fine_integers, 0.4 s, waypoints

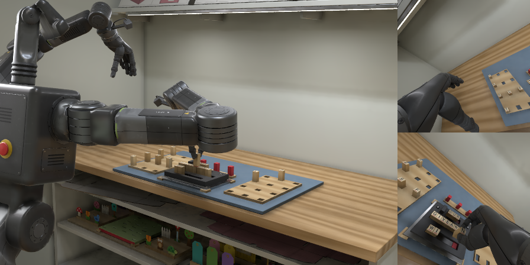R 442 -326 111, 0 -1 -100, 98 -21 0, 3, tips 15 35 124, 16 61 125, 6 44 66, -10 41 58, -21 40 53. L 514 17 344, 0 0 -100, -100 0 0, 96, tips 15 12 123, 21 -106 124, 4 -106 125, -13 -107 122, -28 -104 102. Base. Camera -835 -1013 466, 87 46 -19, 47 -88 2
44178,-32601,11072,24407,19681,-18,254,1504,3489,12430,1599,6100,12536,638,4386,6564,-960,4091,5777,-2136,4040,5270,51392,1747,34443,22219,-22195,-54,9600,1506,1199,12309,2108,-10566,12423,399,-10620,12530,-1253,-10689,12155,-2813,-10439,10221,0,0,0

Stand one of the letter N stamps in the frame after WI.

43421,-29151,11087,24425,19727,-34,0,1704,4589,12030,1736,5086,12233,643,4492,6281,-1072,4220,5584,-2153,4184,5057,51434,1752,34494,22223,-22205,-42,9600,1506,1198,12309,2108,-10566,12423,399,-10620,12530,-1253,-10689,12155,-2813,-10439,10221,1,-4,-3
